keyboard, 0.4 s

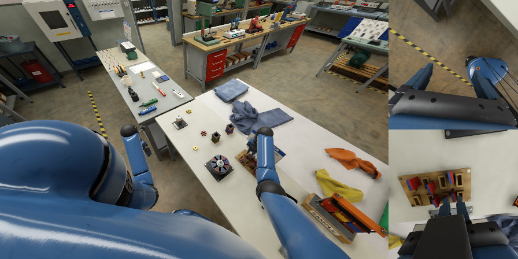R 379 780 417, 0 100 0, -64 0 77, 18. L -328 731 409, -2 100 6, 88 5 -47, 94. Base. Camera 862, 0 78 62, 100 0 0

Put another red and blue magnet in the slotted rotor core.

R> f5 s1 x3
